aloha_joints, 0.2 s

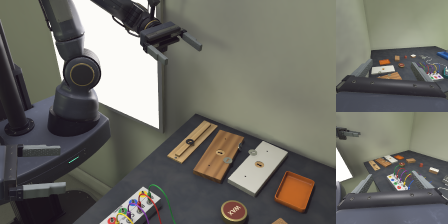R joints 12 11 3 134 84 53 29, 394 -71 192, 41 88 -24, 91 -41 7, 110. L joints 58 -27 -8 139 84 63 48, 327 361 277, 98 -10 -17, -11 -99 -4, 110. Torso joints 437. Camera 900 -249 675, -58 57 -58, 70 71 -1
[1.004, -0.474, -0.141, 2.429, 1.472, 1.105, 0.837, 1.00, 0.213, 0.193, 0.045, 2.332, 1.474, 0.931, 0.499, 1.00, 0.437]

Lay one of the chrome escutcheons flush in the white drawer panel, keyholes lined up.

[0.899, -0.411, -0.141, 2.414, 1.445, 0.957, 0.937, 1.00, 0.213, 0.190, 0.045, 2.333, 1.473, 0.931, 0.503, 1.00, 0.436]
